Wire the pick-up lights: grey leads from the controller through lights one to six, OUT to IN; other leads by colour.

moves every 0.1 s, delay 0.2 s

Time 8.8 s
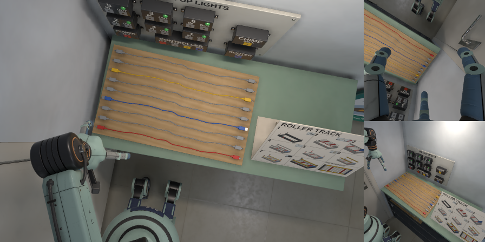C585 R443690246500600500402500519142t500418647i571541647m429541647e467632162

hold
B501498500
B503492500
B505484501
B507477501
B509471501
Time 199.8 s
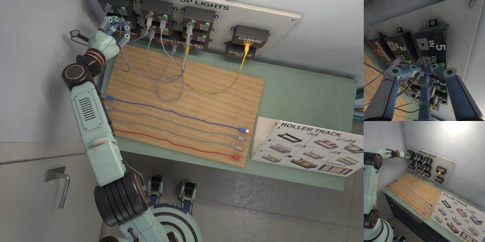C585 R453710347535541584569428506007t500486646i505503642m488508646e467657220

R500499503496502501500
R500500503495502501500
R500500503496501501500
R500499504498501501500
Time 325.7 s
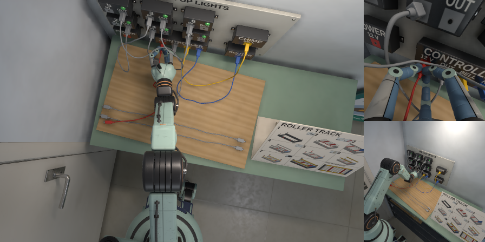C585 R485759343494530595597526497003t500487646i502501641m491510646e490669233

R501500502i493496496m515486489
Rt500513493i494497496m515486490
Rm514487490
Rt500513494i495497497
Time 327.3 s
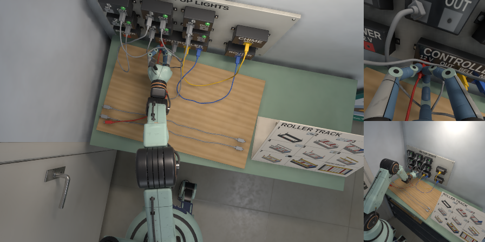C585 R484760344506524597596525488004t500487646i503501642m491510646e486672236

Rt500510496m510489494
Rt500510495i497499498m510488493
hold
R502501504500498500500
R502501504500497500500
R503501504500497500500t500512494i494497497m513487491
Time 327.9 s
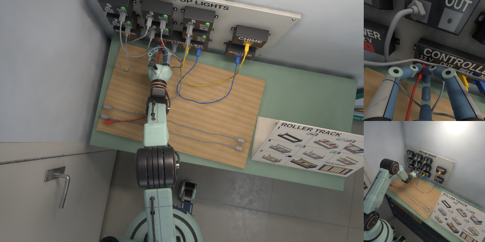C585 R484760344506523597596525488004t500487646i503501641m492511646e486672236

R502501505t500513494m514486491
R502501506i493496496m514486490
R501501507i493497496
R501501509i494497497m513486491
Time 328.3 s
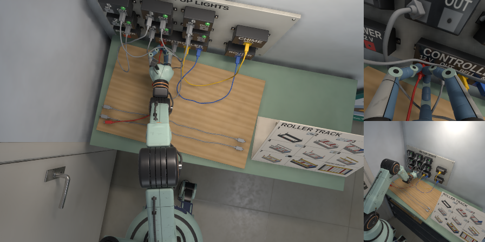C585 R485760344502524597596525491003t500487646i503501641m492511646e487672236

R501501509
hold
R501502507t500511495i495498498m511486492
hold
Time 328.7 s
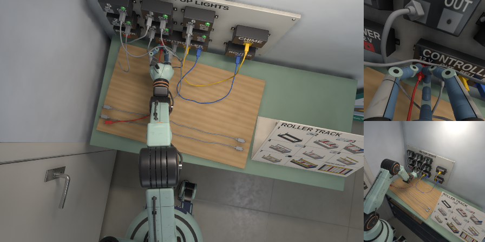C585 R485760345502524597596525491003t500487646i503501641m493511646e488672236

Ri496499498m510487493
Rt500510495i497499498
Rt500510496i497499499m509488494
R500501504i498499499
R500500501i497499498m509487493
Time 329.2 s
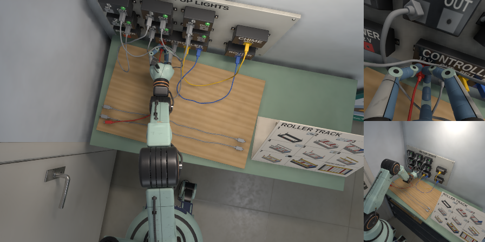C585 R485760345502524597596525492003t500487646i503501641m493511646e488673236

Ri497499498
Rt500509496i498500500m508488495
Rt500508496i500501500m506489495
Rt500507497i500501501m505489496
Ri501501501m505490496
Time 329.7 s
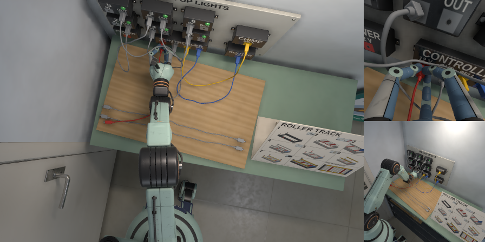C585 R485760345502524597596525491003t500487647i503501642m493511646e488672236

Rt500503498i504503502m501493497
Rt500496499i511507503m493497499
Rt500491500i516510504m488500501
Rt500491500m488503501
Rt500493500m489502501
Rt500497500m495501500
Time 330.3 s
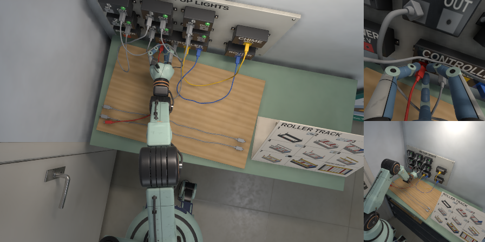C585 R485760346503524597596525491015t500482646i512507645m488510645e488672236

hold
Rm501500500
Rt500501500m501500500
hold
R500500499499499499500
R500500498498498497500
R500500497497497495500
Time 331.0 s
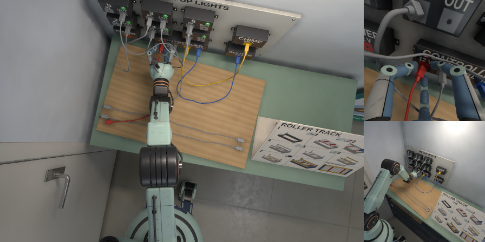C585 R485760346503524597596525491030t500477646i520512647m480512646e488672236

R500500496496495494500
R500500495495494493500
R499501495494494491500
R499501495494494490500
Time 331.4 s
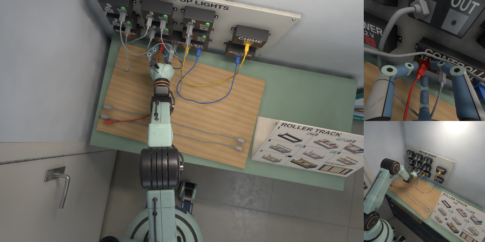C585 R485760344499527596598518495030t500477646i520512647m480512646e489670235

R499500495495494490500
R499500495495494492500
R499500496496495493500
R500500497497497495500
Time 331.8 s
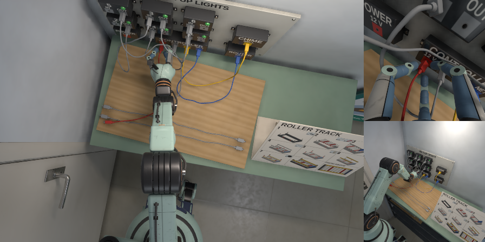C585 R485761342496536593600504503030t500477646i520512647m480512646e490667232

R500501498498498497500m499500501
hold
hold
hold
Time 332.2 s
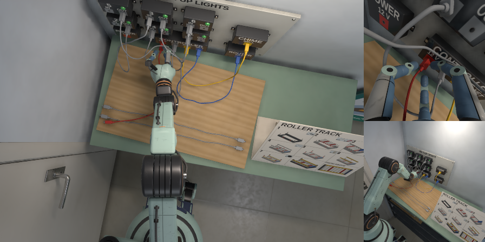C585 R484761341493540591600496509030t500477646i520512647m480512646e490665231

R499498501498502506500t500504500i496497500m506497500
R498496501496503511500
R498497500497502508500t500504500i496497500m506497499
Rt500504500i495497500m506497499
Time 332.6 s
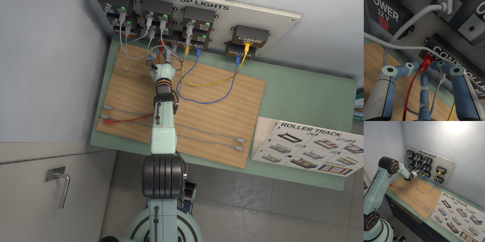C585 R484761341493541591600500508029t500477646i520511647m480511647e490665231

Rt500504500i495498500m505497499
Rt500504500i495498500m505497500
Rt500504500i495497500m504498500
Rt500504500i496497500m504498500
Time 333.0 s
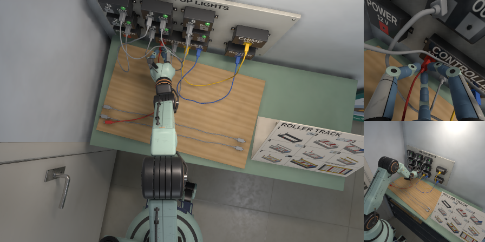C585 R484760341492543590600507506014t500484646i513508647m488507646e490664230

Rt500504500
Rt500501500i498499499m502499499
Rt500507497i491495495m510494495
Rt500512494i484491490m517490490
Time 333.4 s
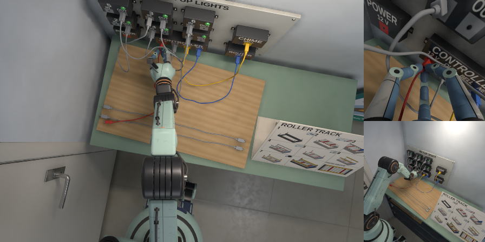C585 R484760341492543590600507506006t500487647i509505647m490506647e490664230

Rt500515492i482489488m520488487
Rt500510495i489494493m515492491
Rt500504498i496498498m509496495
Rt500502499i498499499m507498496
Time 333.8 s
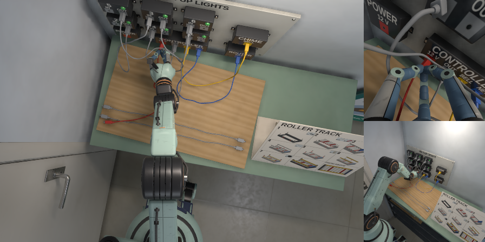C585 R484760340492543590600507506000t500491645i503502644m492503646e490664230

hold
R500500502t500498501i503502502m501501500
Rt500496501i506503502m498503500
Rt500492501i511506502m493506501
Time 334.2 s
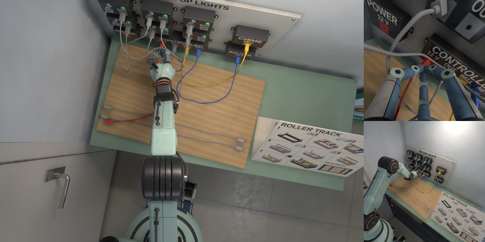C585 R484760341492543590600507506000t500490645i504502644m492503646e490664230

Rt500490500i512507501m490507500
Rt500491500i510506500m490507500
Rt500495500i506504500m494504500
Rm496503500
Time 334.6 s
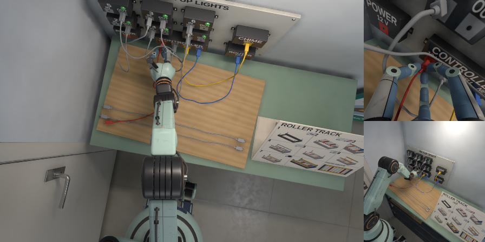C585 R484760341492543590600507506018t500482646i514508646m485508646e490664230

hold
hold
R500501499502501500500
R499501499504502499500
R498502499506502498500
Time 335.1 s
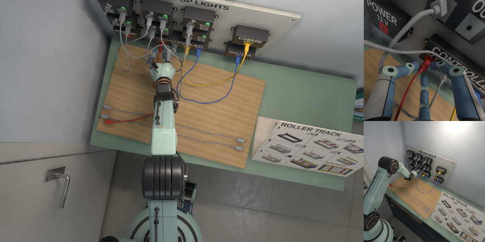C585 R484760341491543590600507506028t500478646i518511646m480512646e490664230

R498504498508503497500
R498505497509504496500m501499500
R499505497510504495500
R499504498510504495500
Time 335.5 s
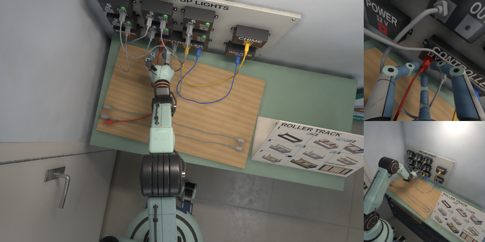C585 R483761340496535593600504503028t500478646i518511646m480512646e489667232

R499504498508504495500m501500501
R499503498506503496500m500500501
R499502499505502498500
R499502499503501499500
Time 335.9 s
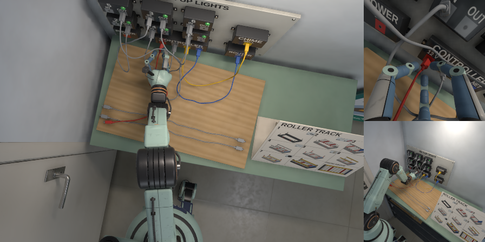C585 R483762340503522597600497497027t500478646i519511646m481511646e486672236

hold
R500500500
hold
R500500501500501500500t500504500i496498500m505497499
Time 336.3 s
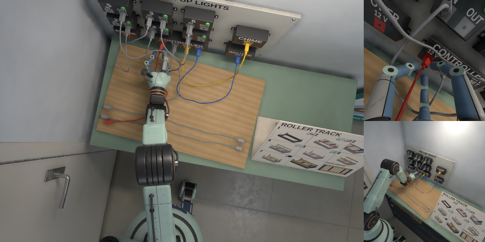C585 R483762339506518598600495495027t500478646i518511646m481511647e485674237

R497499502499503499500
R495499502499505499500t500505500i496498500
R496499501499504500500t500505500i496497500m504497500
Rt500505500i496497500m503498500
Rt500504500m504498500
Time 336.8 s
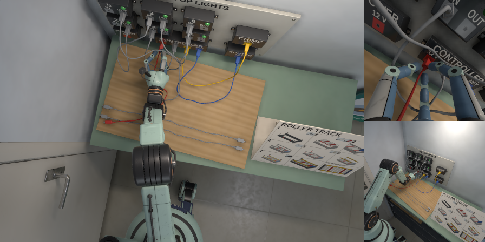C585 R482762340510519598599494491018t500482646i515509646m486508646e483674237

Rt500505500i496497500m504498500
Rt500501500i500499500m501500500
Rt500505498i494496497m506497497
Rt500510495i486492492m513492492
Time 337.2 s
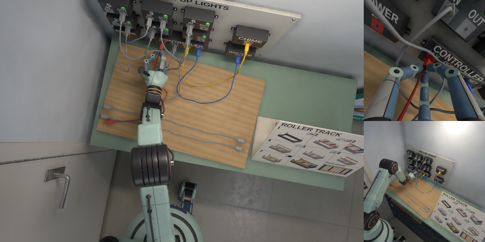C585 R482762340511519597599494490009t500488646i511507646m489506646e482674237

Rt500516491i480489486m520488486
Rt500515491i480489486m520489486
hold
hold
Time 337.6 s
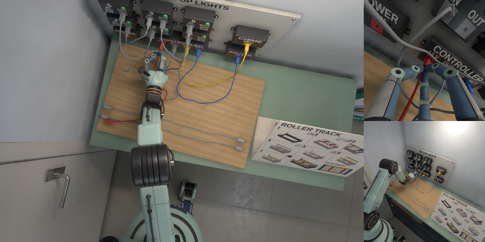C585 R482762340511519598599494490003t500491645i509505646m492505645e482674237

R502499501
R504498501
R503498502
hold
